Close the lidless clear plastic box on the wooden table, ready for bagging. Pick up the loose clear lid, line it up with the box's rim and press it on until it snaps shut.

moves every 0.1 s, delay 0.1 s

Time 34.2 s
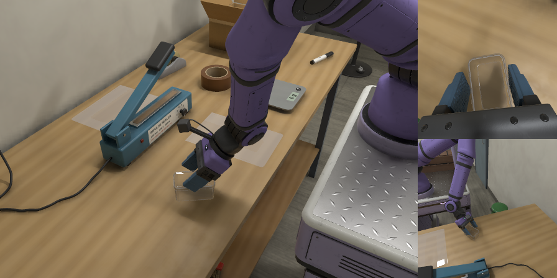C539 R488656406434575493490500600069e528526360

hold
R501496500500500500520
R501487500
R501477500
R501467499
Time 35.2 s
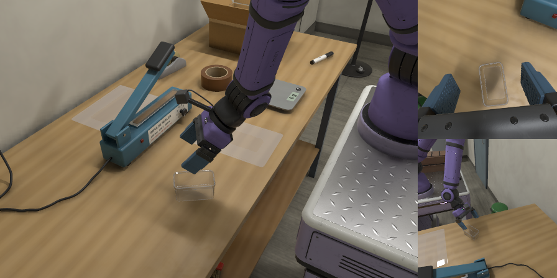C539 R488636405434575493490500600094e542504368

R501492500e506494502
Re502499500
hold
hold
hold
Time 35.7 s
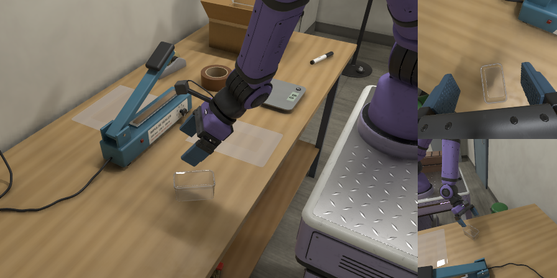C539 R488632406434575494490500600094e545500370

hold
hold
hold
hold
hold
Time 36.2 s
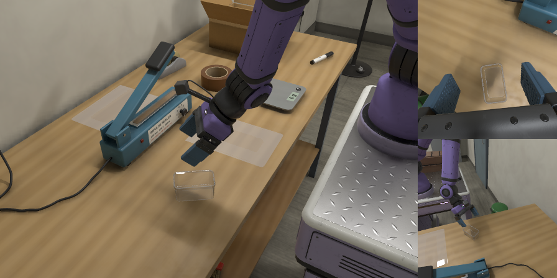C539 R488632406434575494490500600094e545500370

done
